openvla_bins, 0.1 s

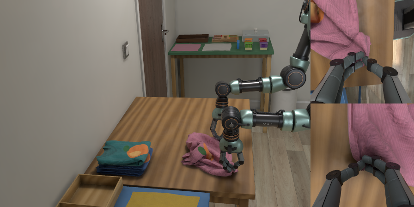R 315 161 1709, 1 98 20, -100 1 -1, 0, tips 0 -2 141, 12 8 143, -12 11 144. L 305 255 1427, 12 85 51, 93 8 -35, 0, tips 0 8 146, 12 -4 147, -12 -5 146. Base. Camera 861, -7 -92 -39

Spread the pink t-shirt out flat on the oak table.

127 128 128 128 128 128 0 128 128 128 128 127 127 128 127 128 128 128 128 128 128 128 1 128 128 128 128 128 128 128 128 128 128 128 128
